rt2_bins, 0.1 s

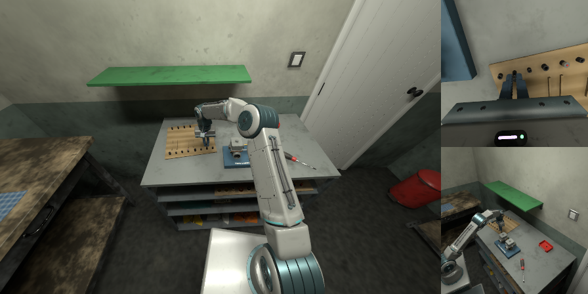R 605 325 56, 0 0 -100, -18 98 0, 7. Camera 3 161 672, 69 9 -72, 13 -99 0

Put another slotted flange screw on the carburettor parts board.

0 128 128 127 128 128 128 254
